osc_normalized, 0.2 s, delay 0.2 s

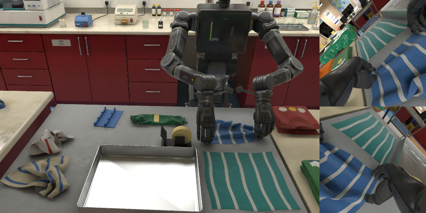R 639 -118 824, -24 -2 -97, 97 7 -24, 60, tips 15 10 124, 21 85 125, 4 84 125, -13 84 121, -28 86 109. L 631 98 820, 4 0 -100, -100 5 -4, 0, tips 20 -48 121, 24 -60 127, 4 -53 124, -13 -50 122, -27 -51 110. Base. Camera 1604 -273 1520, -86 -5 -51, -5 100 0

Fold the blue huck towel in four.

[0.000, 0.000, 0.000, 0.000, 0.000, 0.000, -0.28, 0.000, 0.000, 0.000, 0.000, 0.000, 0.000, 0.000, 0.000, 0.000, 0.000, 0.000, 0.000, 0.000, 0.000, 0.000, -0.004, 0.004, 0.001, 0.003, 0.020, 0.013, 0.66, -0.010, 0.043, 0.004, -0.007, -0.024, -0.004, 0.005, -0.029, 0.002, -0.005, -0.041, 0.004, 0.000, -0.010, -0.006, 0.000, 0.000, 0.000]
